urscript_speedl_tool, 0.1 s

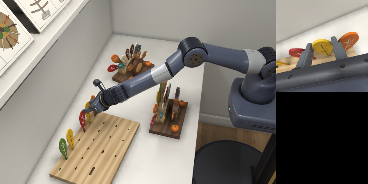R -239 955 931, -72 64 26, 34 0 94, 43. Base. Camera 1096, 0 68 74, 100 0 0

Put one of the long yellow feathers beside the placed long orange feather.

speedl(in_tool([0.106, 0.001, -0.091, 0.00, 0.00, 0.00]), a=5)
rq_move(181)
set_base([0.000, 0.000, 0.00])
